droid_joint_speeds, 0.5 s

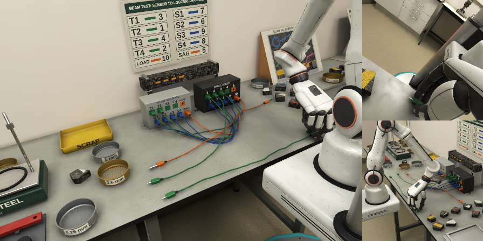R joints 21 12 133 -38 83 145, 285 -164 21, 1 -3 -100, -100 1 -1, 11, tips 21 49 177, 34 81 178, 9 81 178, -14 57 93, -30 55 83. Torso joints 468. Base. Camera -204 583 539, 80 -35 -49, -44 -89 -9

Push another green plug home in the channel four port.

[0.00, -0.04, 0.00, -0.02, 0.06, -0.03, 1.00, 0.003, 0.029, -0.012, -0.002, -0.015, -0.006, -0.002, -0.012, -0.007, 0.000, 0.002, -0.013, 0.000, 0.004, -0.010, 0.000, 0.000, 0.000, 0.000]
